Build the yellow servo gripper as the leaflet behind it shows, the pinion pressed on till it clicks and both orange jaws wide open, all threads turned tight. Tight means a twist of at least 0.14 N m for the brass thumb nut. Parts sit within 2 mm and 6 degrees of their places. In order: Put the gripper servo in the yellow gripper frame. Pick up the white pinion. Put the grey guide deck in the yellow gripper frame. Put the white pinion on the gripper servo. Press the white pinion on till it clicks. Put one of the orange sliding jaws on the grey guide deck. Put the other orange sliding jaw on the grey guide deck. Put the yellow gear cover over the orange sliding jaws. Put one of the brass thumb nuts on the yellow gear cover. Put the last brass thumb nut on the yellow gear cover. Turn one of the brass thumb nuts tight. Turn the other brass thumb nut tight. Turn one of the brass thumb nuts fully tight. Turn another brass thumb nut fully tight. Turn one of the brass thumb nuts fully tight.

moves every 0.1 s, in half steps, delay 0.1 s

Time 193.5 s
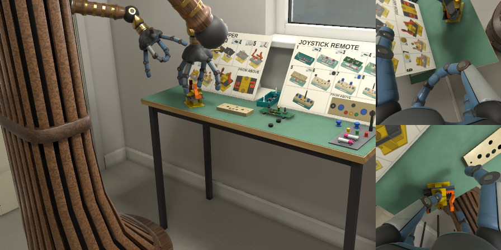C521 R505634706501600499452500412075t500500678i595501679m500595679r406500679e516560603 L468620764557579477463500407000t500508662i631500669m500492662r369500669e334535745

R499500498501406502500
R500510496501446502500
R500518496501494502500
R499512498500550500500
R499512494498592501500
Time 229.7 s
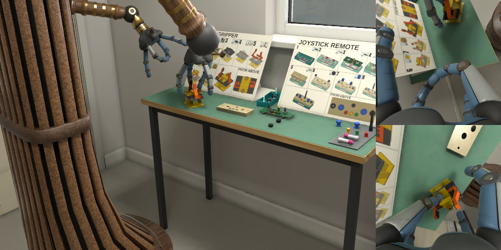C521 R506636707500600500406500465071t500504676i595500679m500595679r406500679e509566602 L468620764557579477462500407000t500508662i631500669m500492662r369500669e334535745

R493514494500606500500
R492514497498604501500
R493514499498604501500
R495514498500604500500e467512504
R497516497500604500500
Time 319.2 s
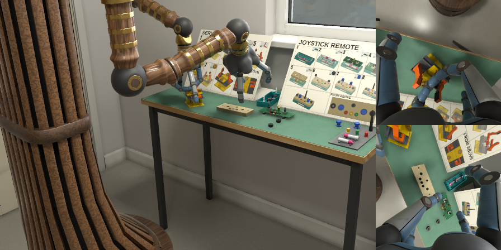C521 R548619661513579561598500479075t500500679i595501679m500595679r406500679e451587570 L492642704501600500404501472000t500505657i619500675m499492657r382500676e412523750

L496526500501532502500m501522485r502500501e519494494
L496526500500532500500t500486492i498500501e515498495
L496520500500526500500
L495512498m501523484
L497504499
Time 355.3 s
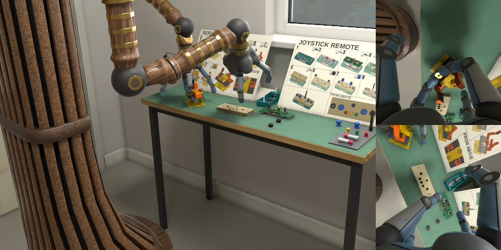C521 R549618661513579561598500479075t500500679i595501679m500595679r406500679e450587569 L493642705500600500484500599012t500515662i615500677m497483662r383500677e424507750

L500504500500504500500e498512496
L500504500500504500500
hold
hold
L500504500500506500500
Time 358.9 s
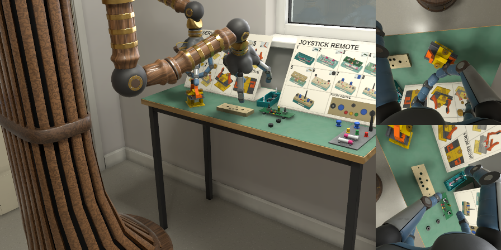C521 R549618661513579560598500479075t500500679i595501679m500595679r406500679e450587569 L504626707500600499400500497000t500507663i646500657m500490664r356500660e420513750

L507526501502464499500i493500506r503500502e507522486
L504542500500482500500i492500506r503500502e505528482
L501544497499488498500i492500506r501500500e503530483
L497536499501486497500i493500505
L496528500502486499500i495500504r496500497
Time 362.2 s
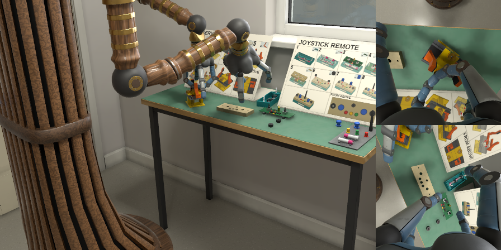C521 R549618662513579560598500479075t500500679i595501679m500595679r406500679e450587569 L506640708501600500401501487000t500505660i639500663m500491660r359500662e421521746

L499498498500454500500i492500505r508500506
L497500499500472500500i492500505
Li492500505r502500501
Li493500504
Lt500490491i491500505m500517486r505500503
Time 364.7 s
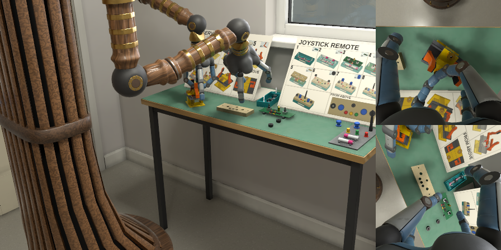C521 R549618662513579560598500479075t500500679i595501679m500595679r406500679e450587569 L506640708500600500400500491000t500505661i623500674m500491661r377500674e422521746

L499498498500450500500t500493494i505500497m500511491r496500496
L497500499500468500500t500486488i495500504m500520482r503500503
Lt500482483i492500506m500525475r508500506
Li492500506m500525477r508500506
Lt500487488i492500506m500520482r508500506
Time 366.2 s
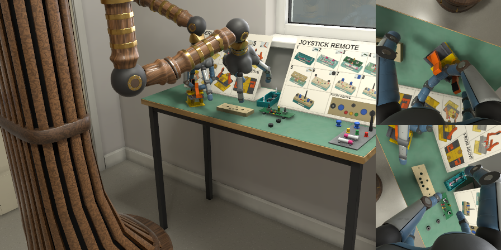C521 R548618661513578561598500479075t500500679i595501679m500595679r406500679e451587570 L506642707500600500405500470000t500505657i621500674m499492657r379500675e422523744

L496526502500528500500t500486492
L496526502500530500500i498500501r502500501
L496526502501528502500t500485492m501523484e512500492
L497518503501516502500e511498495
L499508503e503502497
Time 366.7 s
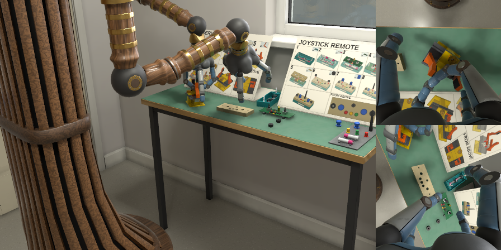C521 R548618661513578561598500479075t500500679i595501679m500595679r406500679e451587570 L506641707501600500400501497000t500505657i616500676m499492658r383500677e423521745

L496500502r501500500
L496494502500496500500m501524481
L498492501500476500500t500485488
L497492497500456500500m501525478e495508498
L497494497500446500500e494512496
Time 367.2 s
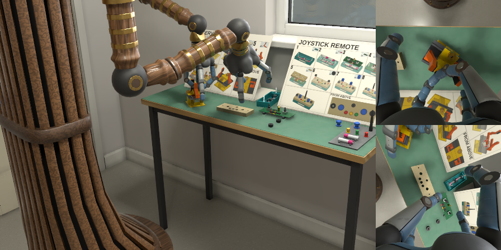C521 R549618662513579560598500479075t500500679i595501679m500595679r406500679e450587569 L506640708500600500400500490000t500504661i616500677m499492662r385500677e422521746

L499496498500448500500
L499498498500468500500
hold
hold
L497496499500506500500t500486487m501523478
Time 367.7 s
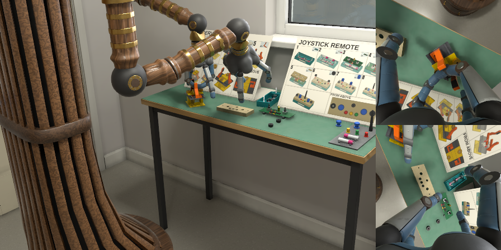C521 R549618661513579561598500479075t500500679i595501679m500595679r406500679e450587569 L506639708500600500410500456000t500504661i616500677m499492662r385500677e420523745

L497492499500512500500t500496492i507500497m500513486r492500496
L497484499500518500500t500514500i517500491m500493496r479500489
L499474498500522500500t500521502i522500487m501477502r476500486e506478508
L497458499500518500500t500525505m501475505r481500487e504470514
L496446502t500516502i515500489m500482505r488500490e497468517
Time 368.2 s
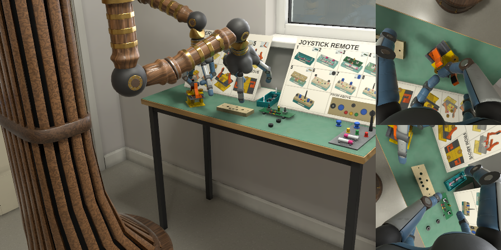C521 R549618661513579561598500479075t500500679i595501679m500595679r406500679e450587569 L506636708500600500405500468011t500517661i631500669m500486658r366500667e421520747

L487448515497496499500t500507500m500493501e478474523
L473454532495486498500t500501499m500499500e457480531
L456466553492474497500t500499500e431488536
L445476567489468496500m500501500e411496536
L440482571486466493500e394506533
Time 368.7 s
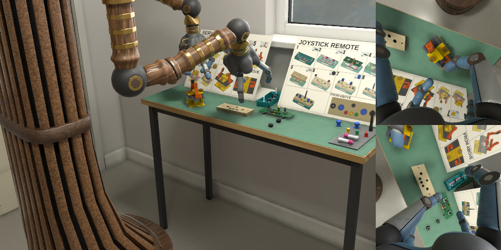C521 R549618661513578561598500479075t500500679i595501679m500595679r406500679e450587569 L501623715502600497408501461044t500532662i646500658m500468663r354500658e410513755

L439486574482464490500t500499500m500501500e383510527
L439490574478464486500m500501500
L439492574478464481500t500499500
L437494575478464479500e362530492
L436496573479464479500e366530482
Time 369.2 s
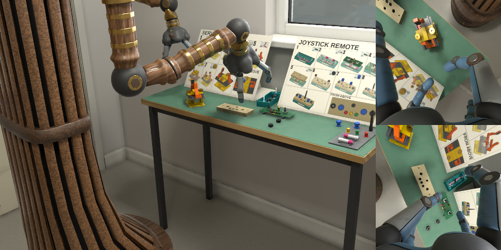C521 R548618662513579561598500479075t500500679i595501679m500595679r406500679e450587569 L485619735517597483427501432041t500530663i646500658m500470663r354500658e375517761

L438496572482464475500e370536469
L439494569481466473500e376542455
L439494569484466474500e388542447
L443496563488466474500e405540444
L458498548493474479500
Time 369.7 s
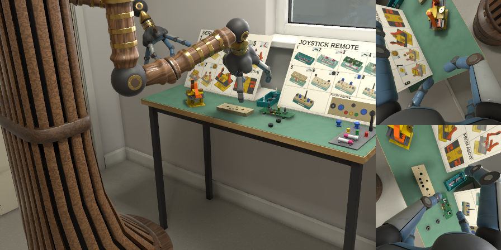C521 R548618662513579561598500479075t500500679i595501679m500595679r406500679e450587569 L469618756546585476454500411040t500530663i646500658m500470663r354500657e339527752

L474496529496484486500
L488498512498492495500
hold
hold
hold
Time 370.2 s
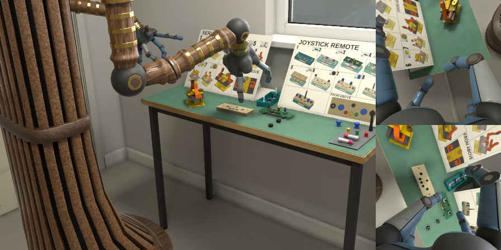C521 R548618662513579560598500479075t500500679i595501679m500595679r406500679e451587569 L462617764558578479467500406040t500530663i646500658m500470663r354500657e327532744

L499498498
hold
hold
hold
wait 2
L502496495
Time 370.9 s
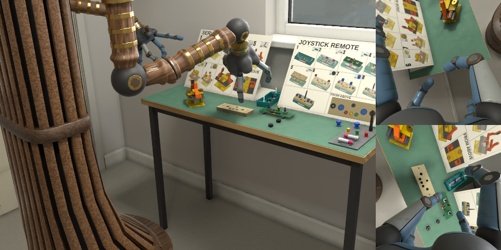C521 R548618662513579560598500479075t500500679i595501679m500595679r406500679e450587569 L462617764558579480467500406040t500530663i646500658m500470663r354500657e327532744

hold
hold
hold
hold
hold
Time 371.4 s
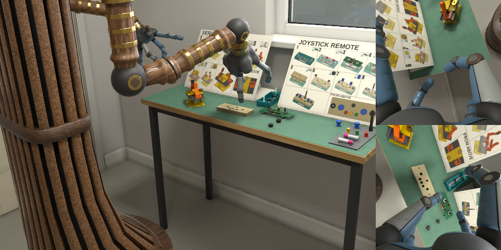C521 R548618662513579560598500479075t500500679i595501679m500595679r406500679e450587569 L463617764558579480467500406040t500530663i646500658m500470663r354500657e328532744

hold
hold
hold
hold
hold
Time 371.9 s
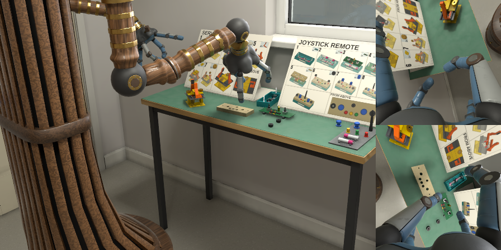C521 R548618662513579560598500479075t500500679i595501679m500595679r406500679e450587569 L463617764558579480467500406040t500530663i646500658m500470663r354500657e328532744

done
